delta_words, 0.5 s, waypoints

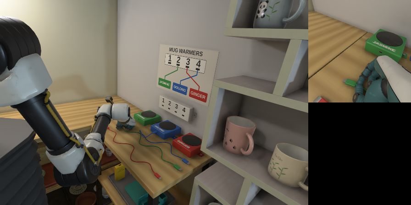R -145 476 843, -39 87 29, 59 0 81, 0, tips 18 39 106, 19 50 107, 6 44 65, -10 41 58, -21 41 52. Base. Camera 472, 3 35 94, 100 -8 0

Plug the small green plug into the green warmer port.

R left 2 up 29 near 2 cw 7 tipleft 1 open 1t501510495i502491494m500502497r499501498l500501498
